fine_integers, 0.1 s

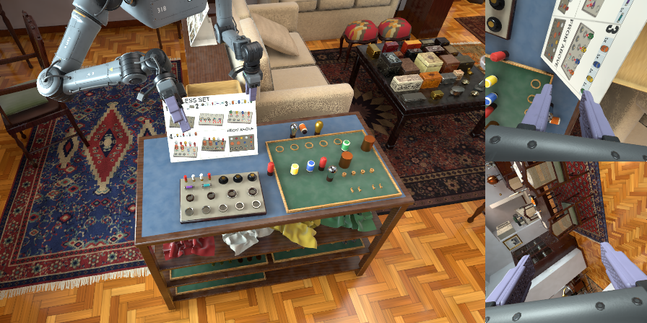R 525 -291 1356, 85 -22 -47, -37 38 -85, 94. L 321 165 1117, 0 0 -100, -92 39 0, 41. Base. Camera 1212 -635 2030, -50 43 -75, 64 77 0
52457,-29106,135573,-10950,19105,-9208,9400,32069,16543,111680,17370,-26177,15,4073,0,0,0

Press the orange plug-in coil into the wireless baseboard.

52465,-29115,135588,-10944,19100,-9209,9400,32104,16519,111667,17394,-26172,24,4073,-13,1,0
